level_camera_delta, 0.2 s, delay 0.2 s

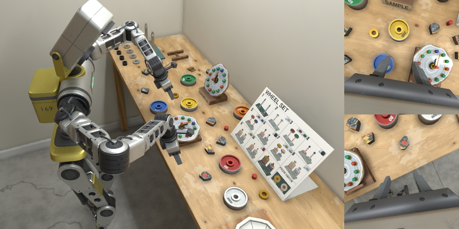R 44 951 813, 29 96 5, 15 1 -99, 60. L 8 936 1215, 34 93 15, 38 1 -92, 60. Base. Camera 1088, 1 66 75, 100 -2 0

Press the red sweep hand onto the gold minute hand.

R500500500500500500500 L466483576498523506500 B500500500
